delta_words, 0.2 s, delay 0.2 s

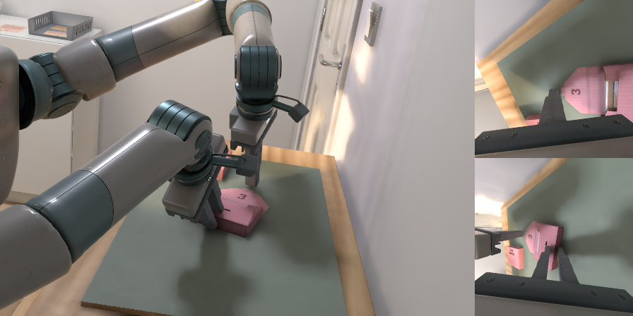R 20 451 834, 24 76 61, -27 65 -71, 20. L 93 456 1009, 11 94 31, -32 33 -89, 0. Base. Camera 486, 5 38 92, 99 -14 0

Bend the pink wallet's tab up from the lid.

R down 2 tipaway 0 close 1 L left 5 down 7 near 15 tipaway 1 cw 1
